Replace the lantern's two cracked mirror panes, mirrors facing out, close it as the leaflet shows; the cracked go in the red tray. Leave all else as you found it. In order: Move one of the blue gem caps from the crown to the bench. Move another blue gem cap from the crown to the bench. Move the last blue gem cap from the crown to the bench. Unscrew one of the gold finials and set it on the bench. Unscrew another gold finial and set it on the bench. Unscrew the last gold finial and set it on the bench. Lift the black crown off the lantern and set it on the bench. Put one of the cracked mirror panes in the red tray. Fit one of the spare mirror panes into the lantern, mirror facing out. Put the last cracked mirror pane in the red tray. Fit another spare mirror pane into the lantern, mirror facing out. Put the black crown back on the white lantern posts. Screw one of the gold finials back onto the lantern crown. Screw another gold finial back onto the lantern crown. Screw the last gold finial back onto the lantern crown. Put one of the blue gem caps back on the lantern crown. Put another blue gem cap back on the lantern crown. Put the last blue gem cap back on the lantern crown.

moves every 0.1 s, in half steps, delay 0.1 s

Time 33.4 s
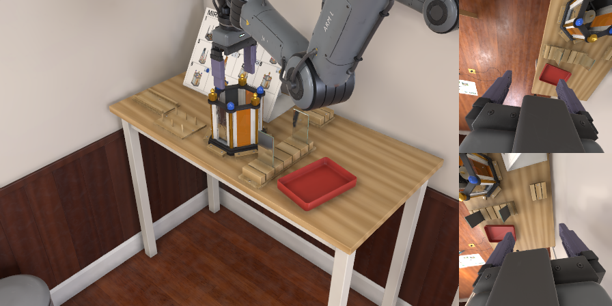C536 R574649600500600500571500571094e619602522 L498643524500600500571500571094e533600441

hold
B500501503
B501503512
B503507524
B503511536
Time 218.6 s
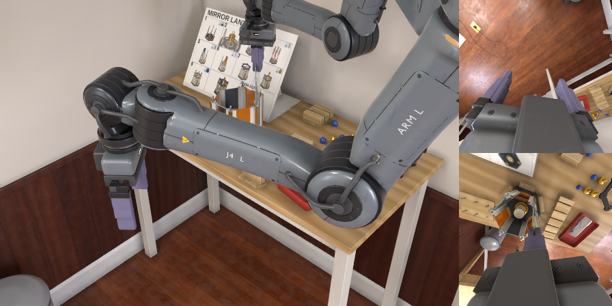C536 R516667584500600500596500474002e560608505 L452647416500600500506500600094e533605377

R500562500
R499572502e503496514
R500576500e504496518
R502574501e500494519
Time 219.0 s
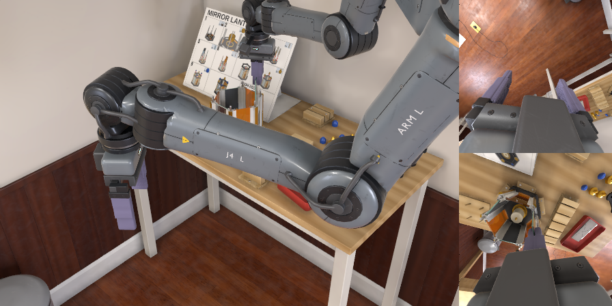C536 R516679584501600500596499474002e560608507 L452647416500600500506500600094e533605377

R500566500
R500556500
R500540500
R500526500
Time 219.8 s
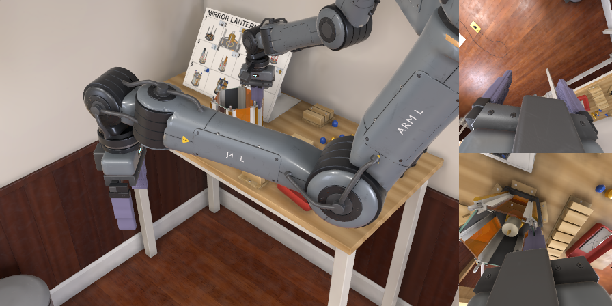C536 R516698584500600500596500474002e559606513 L452647416500600500506500600094e533605377

hold
hold
hold
hold
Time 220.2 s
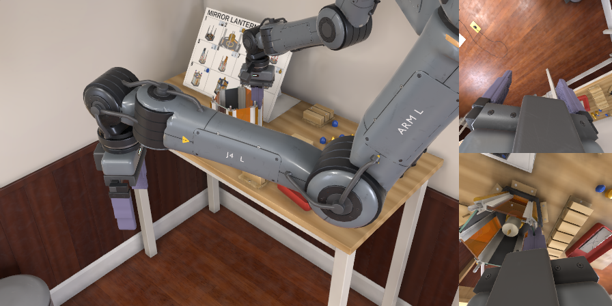C536 R516698584500600500596500474010e558606513 L452647416500600500506500600094e533605377

hold
R500496500
R500476500
R503454499500502500514
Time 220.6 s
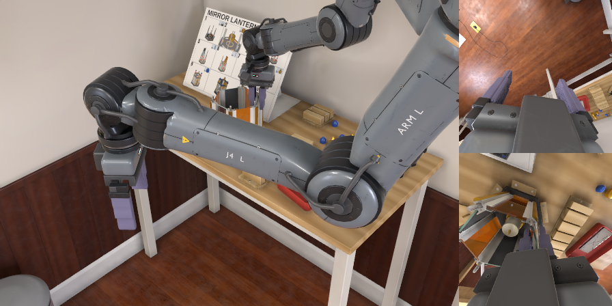C536 R516698584500600500596500474018e559606513 L452647416500600500506500600094e533605377

R516430497500508500500
R535422491500514500500
R565448485500518500500
R588482479498518499500
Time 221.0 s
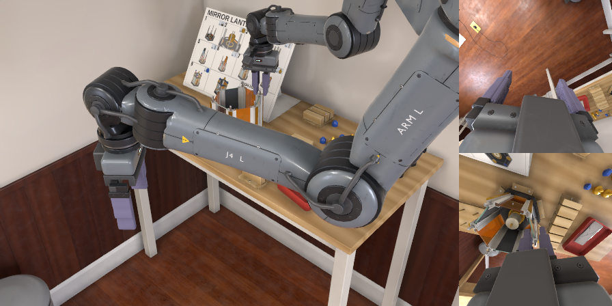C536 R520684583500600501595500468018e562608506 L452647416500600500506500600094e533605377

R602502477498516499500
R604512478500516500500
R602516477500516500500
R602516475498514499500
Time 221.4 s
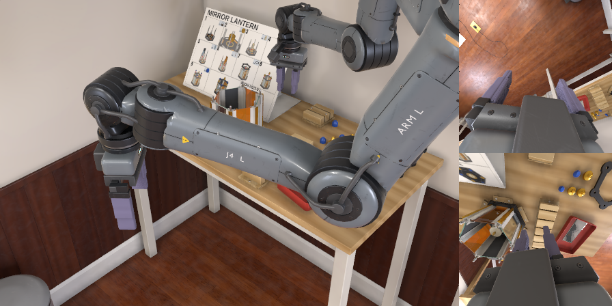C536 R540682579500600500590501456032e569611494 L452647416500600500506500600094e533605377

R602514477501514498500
R602514477501516498500
R602514477500516500500
R599514478500514500500
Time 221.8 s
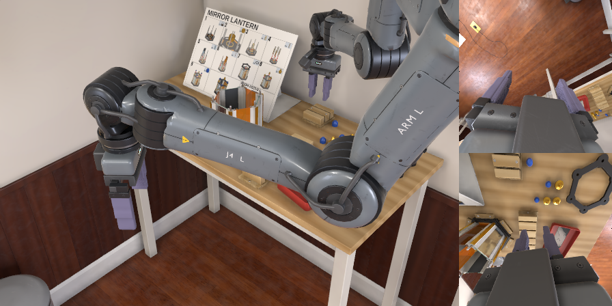C536 R563686573500600500584500446032e573611486 L452647416500600500506500600094e533605377

R599514478500514500500
R601516479501514498500e513500492
R595526477499516497500e519500500
R586536480498516499500e519498507
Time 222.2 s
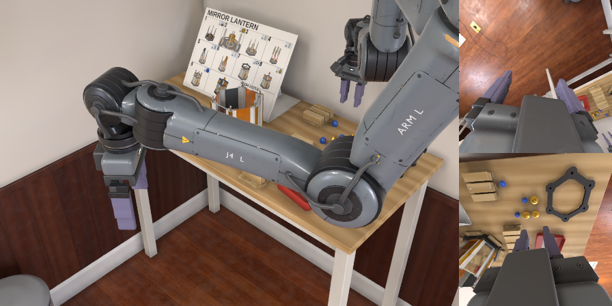C536 R586689569500600501578501437032e574611482 L452647416500600500506500600094e533605377

R555544488500514500500
R525544494500510500500
R507528498
hold
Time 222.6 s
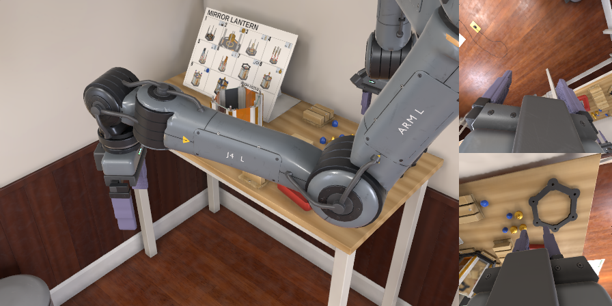C536 R599698566500600500571500429032e577611485 L452647416500600500506500600094e533604377

R500500500501500498500
hold
hold
hold
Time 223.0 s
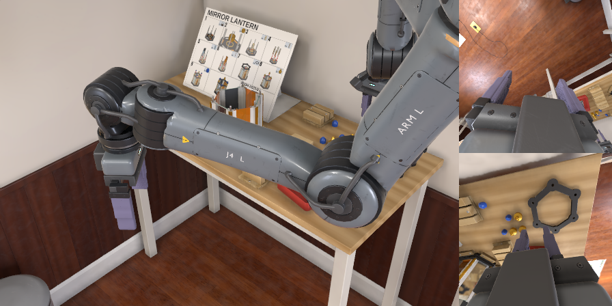C536 R599699566500600500570500429032e578611485 L452647416500600500506500600094e533604377

R500508500e498510499 L500508500e500508500
R500524500e498524499 L500524500e500524500
R500538500e500536500 L500538500e500536500
R500548500e501540503 L500548500e500540500
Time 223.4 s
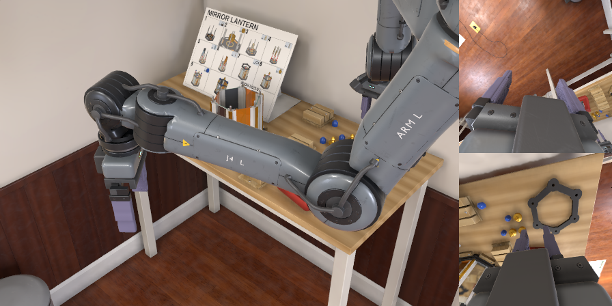C536 R599702566500600500571500429032e577613485 L452650416500600500506500600094e533607377

R499550502e503540503 L500550500e501540498
R499546502e501540503 L500546500e501540498
R500538500e500540500 L500540500e500540500
R500536500e499540497 L500536500e500540500
